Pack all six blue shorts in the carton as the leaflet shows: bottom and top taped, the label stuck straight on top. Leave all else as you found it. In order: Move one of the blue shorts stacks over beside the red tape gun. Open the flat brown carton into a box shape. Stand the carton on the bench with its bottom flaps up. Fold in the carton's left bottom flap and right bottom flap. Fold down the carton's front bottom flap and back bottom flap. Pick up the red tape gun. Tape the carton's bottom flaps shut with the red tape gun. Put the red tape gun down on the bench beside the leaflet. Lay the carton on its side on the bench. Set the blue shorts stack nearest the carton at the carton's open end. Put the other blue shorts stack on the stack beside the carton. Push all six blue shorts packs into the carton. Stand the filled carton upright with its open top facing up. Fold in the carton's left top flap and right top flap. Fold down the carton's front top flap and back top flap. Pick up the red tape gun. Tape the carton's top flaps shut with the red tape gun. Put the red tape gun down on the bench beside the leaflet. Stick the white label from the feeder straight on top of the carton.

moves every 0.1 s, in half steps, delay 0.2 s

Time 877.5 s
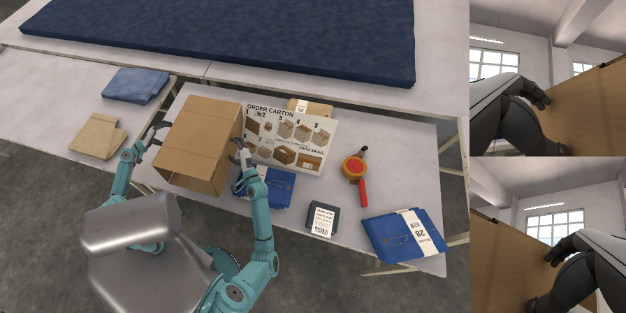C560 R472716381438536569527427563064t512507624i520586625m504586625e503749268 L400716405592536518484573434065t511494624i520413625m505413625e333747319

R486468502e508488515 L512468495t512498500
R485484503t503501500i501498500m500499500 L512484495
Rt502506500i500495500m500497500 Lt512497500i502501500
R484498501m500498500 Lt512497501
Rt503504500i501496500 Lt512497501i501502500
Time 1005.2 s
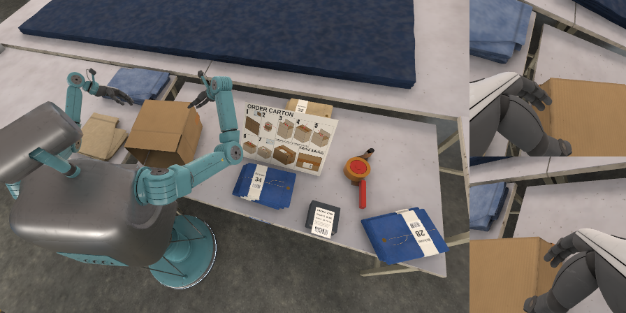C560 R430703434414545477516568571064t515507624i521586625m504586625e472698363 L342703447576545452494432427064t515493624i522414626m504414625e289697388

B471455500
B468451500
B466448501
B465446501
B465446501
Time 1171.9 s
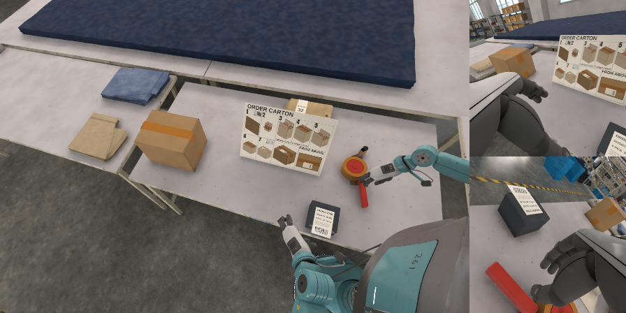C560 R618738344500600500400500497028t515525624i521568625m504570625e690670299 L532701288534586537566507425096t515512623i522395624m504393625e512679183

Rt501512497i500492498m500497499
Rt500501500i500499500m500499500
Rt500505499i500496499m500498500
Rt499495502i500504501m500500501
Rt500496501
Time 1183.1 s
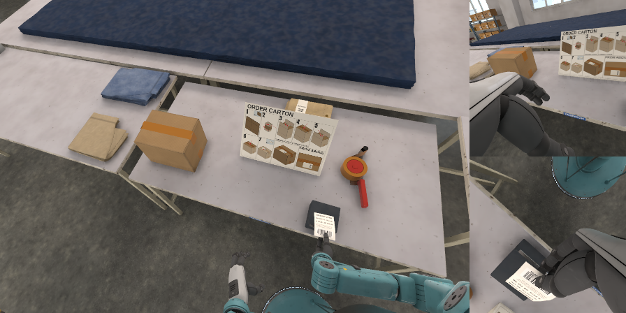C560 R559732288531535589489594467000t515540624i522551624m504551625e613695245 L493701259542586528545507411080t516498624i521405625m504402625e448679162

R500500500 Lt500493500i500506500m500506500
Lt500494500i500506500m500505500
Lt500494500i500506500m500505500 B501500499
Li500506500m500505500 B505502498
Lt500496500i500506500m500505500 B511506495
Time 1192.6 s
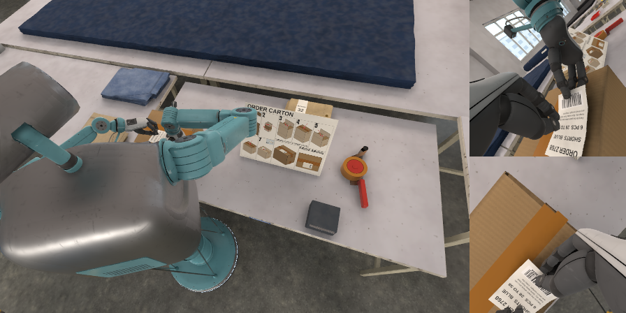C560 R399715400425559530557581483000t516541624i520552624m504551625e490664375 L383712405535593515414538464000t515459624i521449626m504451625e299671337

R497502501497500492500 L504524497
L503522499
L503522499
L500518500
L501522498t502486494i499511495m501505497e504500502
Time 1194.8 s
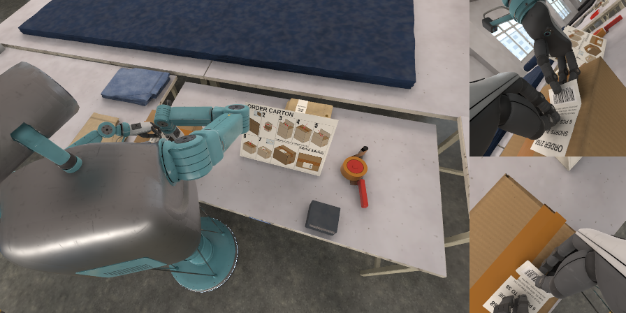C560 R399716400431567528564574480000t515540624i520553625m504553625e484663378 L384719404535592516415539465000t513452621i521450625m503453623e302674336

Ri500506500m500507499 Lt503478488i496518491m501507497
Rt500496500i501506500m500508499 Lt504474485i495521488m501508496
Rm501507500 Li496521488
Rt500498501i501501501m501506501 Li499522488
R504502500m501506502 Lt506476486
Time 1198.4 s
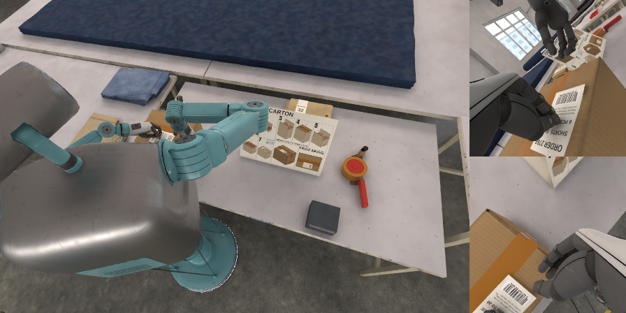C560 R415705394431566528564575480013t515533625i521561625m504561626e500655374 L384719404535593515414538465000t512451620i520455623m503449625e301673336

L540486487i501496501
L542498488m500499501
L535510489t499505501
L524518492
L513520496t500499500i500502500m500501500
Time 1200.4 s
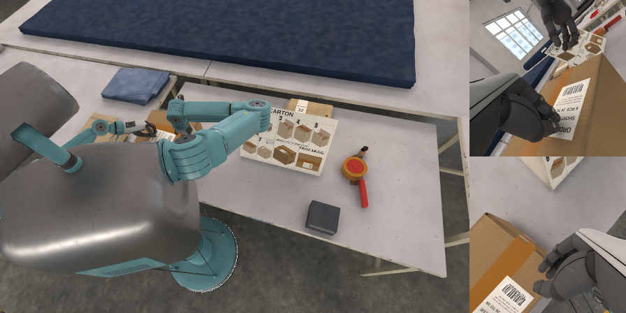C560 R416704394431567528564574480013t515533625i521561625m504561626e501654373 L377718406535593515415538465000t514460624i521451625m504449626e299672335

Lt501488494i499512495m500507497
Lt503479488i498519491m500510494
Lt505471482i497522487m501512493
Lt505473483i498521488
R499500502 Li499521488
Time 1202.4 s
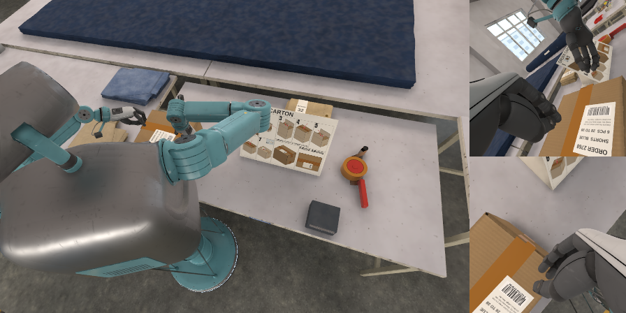C560 R416704394431567528564574480013t515533625i521561625m504561626e501654373 L375695407534593515414537464000t513455620i523452625m503449625e292662338

R500488500t500496500i500504500m500504500 L496488498t500503501i500499500m500499500
R500472500t500490500i500510500m500510500 L488472496t500514503i500488502m500486502
R500456500t500485500i500515500m500515500 L463456493t501530503i500469502m500475501
R500448500t500483500i500517500m500517500 L435448487t501534502i499465500m501466500
R498448499t500482500i500518500m501517500 L412450482t501525500i499479498m501476498
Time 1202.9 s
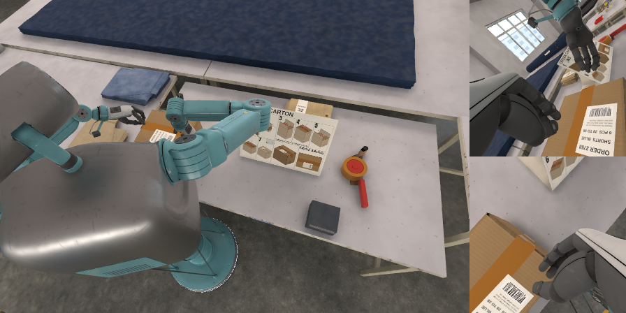C560 R416701394431567528564575480021t515529625i521565625m504565626e501653374 L374692407535593515414538464002t513462622i524446626m503445626e291661338

R500456500t500486500i500514500m501513500 L403456480i498487497m501485498e449462454
R500468500 L401468479i499494499
R500480500 L406478482
R499490502 L429490486t501500501i499499500m501500500
R499496502 L455496491m500501500
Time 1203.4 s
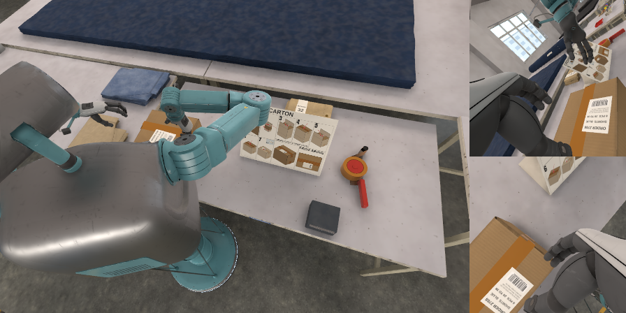C560 R416689394431567528564574480067t515506625i521589625m504588626e501648376 L351680402535593515414538464070t514496624i522411626m504411626e279653327

L479500496
hold
hold
hold
hold
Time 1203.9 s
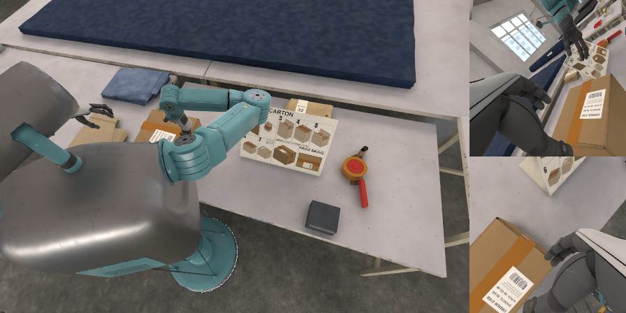C560 R416687394431567528564574480069t515505625i521589625m505589626e501647377 L340679400535593515414538465071t515496625i521410626m504411625e275651322

R501500498
hold
hold
hold
hold
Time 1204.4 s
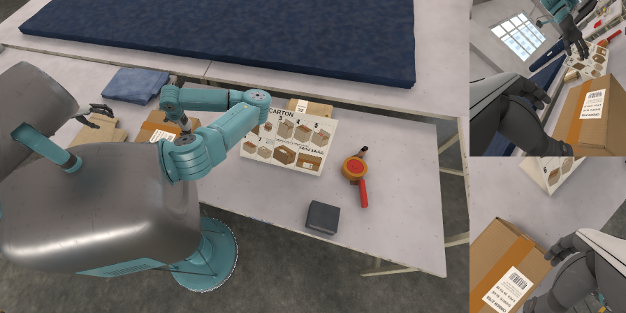C560 R416687394431567528564574480069t515505625i521589625m505589626e501647377 L340679400535593515414538464070t515496625i521410626m504411625e276651322

hold
hold
hold
hold
hold
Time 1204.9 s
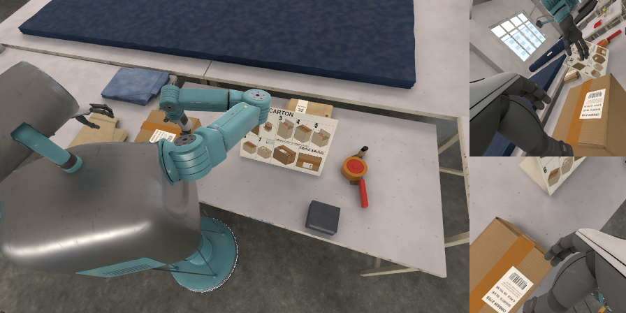C560 R416687394431567528564574480069t515505625i521589625m505589626e501647377 L340679400535593515414538464070t515496625i521410626m504411625e276651322

done
